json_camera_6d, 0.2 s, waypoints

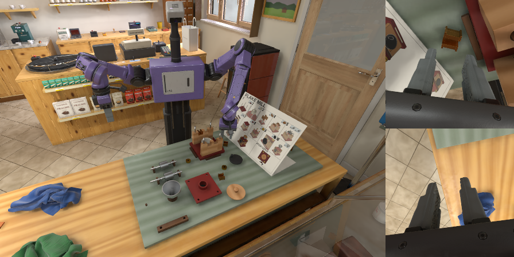R -381 -52 907, 1 80 59, 41 54 -74, 30. L 200 43 1165, 5 67 74, -98 -9 15, 37. Base. Camera 816, -1 -81 -59
{"right": {"position": [-0.381, -0.052, 0.907], "rotation": [0.912, -0.249, 0.327, 0.411, 0.539, -0.736], "gripper": 0.030}, "left": {"position": [0.200, 0.043, 1.165], "rotation": [-0.170, 0.736, -0.655, -0.984, -0.094, 0.149], "gripper": 0.037}, "base": [0.000, 0.000, 0.000]}

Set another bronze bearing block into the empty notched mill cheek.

{"right": {"position": [-0.381, -0.053, 0.907], "rotation": [0.912, -0.249, 0.326, 0.410, 0.539, -0.736], "gripper": 0.030}, "left": {"position": [0.201, 0.048, 1.170], "rotation": [-0.216, 0.733, -0.645, -0.975, -0.125, 0.185], "gripper": 0.037}, "base": [0.000, 0.000, 0.000]}
